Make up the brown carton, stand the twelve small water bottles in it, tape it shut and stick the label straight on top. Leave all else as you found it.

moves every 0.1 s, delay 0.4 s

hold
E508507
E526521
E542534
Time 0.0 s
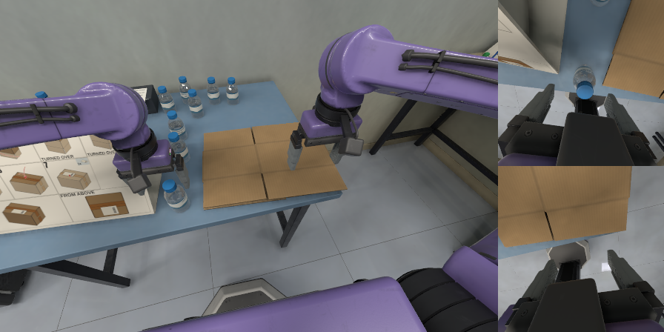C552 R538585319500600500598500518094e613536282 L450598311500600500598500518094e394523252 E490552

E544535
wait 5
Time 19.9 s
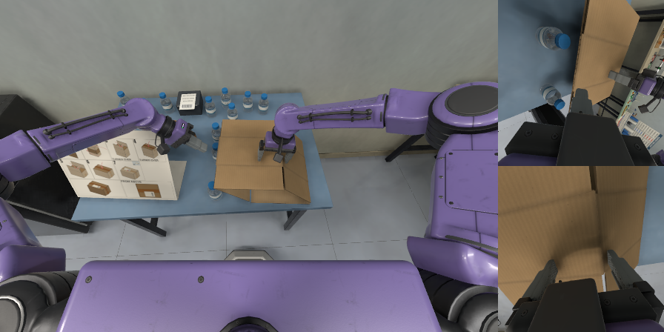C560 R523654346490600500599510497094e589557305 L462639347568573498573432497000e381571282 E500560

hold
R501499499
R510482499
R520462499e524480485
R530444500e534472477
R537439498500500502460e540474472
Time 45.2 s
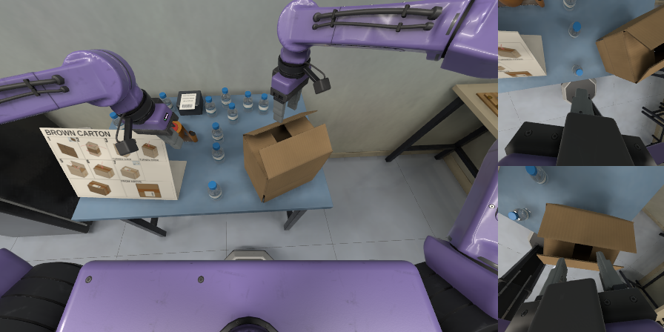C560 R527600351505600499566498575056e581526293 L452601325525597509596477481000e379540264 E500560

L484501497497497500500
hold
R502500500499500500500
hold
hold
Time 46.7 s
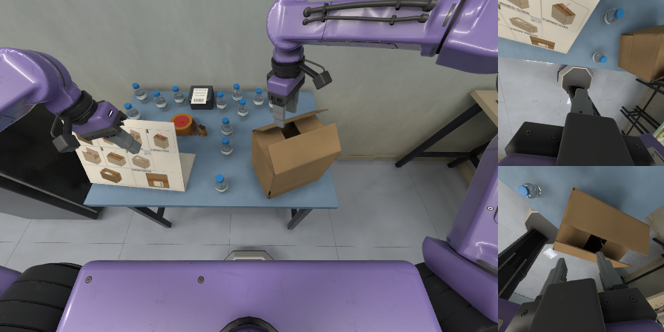C560 R526598344512599491557501582056e579524291 L428602320529596500596471500000e368560253 E500560

R506504508 B517500514
R502503506 B528501529
R497501501 B539501543
B550502554
R496500501 L497501500 B559503562
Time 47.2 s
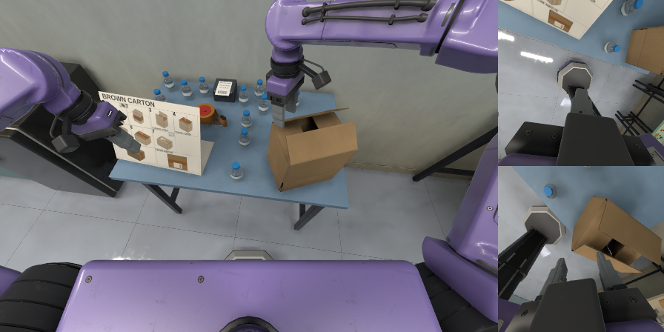C560 R526597345513599492557499582056e578524292 L428601321530595501595470500000e368561250 E500560

B565504571
B570505575
B572505577
L497500499 B573505578
B571505575
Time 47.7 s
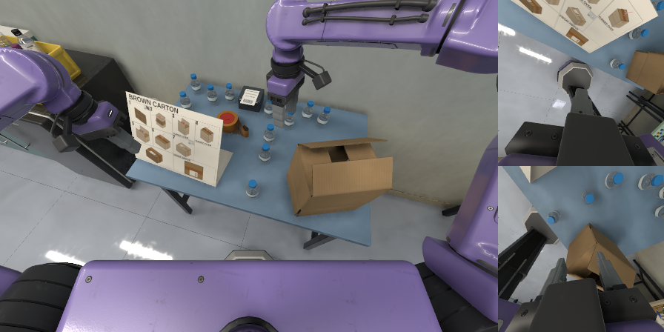C560 R526597345513599492557500582056e580524288 L428601321530595501595470500000e369561251 E500560

B568505572
B562504565
B554503557
B544502546
L501499497 B533502535
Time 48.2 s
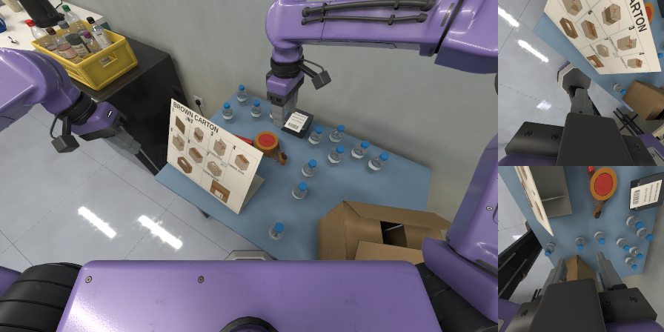C560 R526597345513599491557500582056e580524287 L428602321530595500595470500000e369561249 E500560

B521501523
R502498496
L502498498
hold
hold
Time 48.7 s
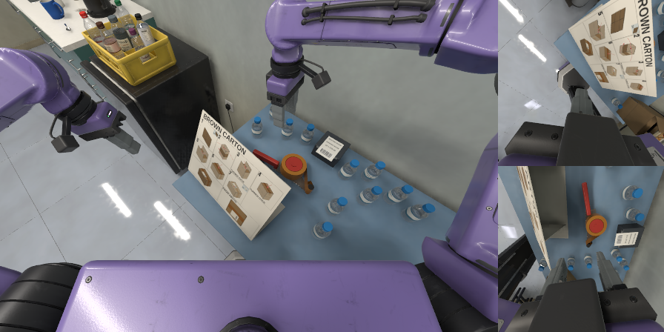C560 R526597344513599491557500582056e579524289 L428602320530595500595470500000e369561248 E500560

hold
R499501502
L500501501
hold
hold
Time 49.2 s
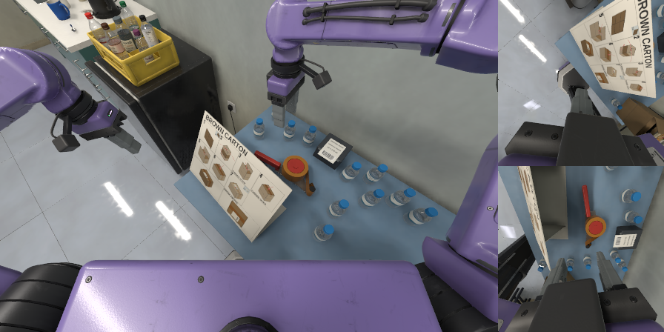C560 R526597345512599492557500582056e578524293 L428601321530596500596470500000e368561250 E500560

hold
hold
hold
R500520504
R501540508
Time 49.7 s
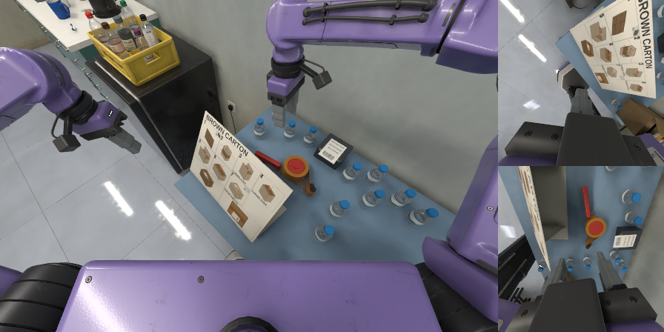C560 R526597345513599492557500582056e578524292 L428602321530595500595470500000e368561250 E500560

R501559512
R501567514e495531524
R501570515e494535524
R501571515e493537524
R500571514e491539522
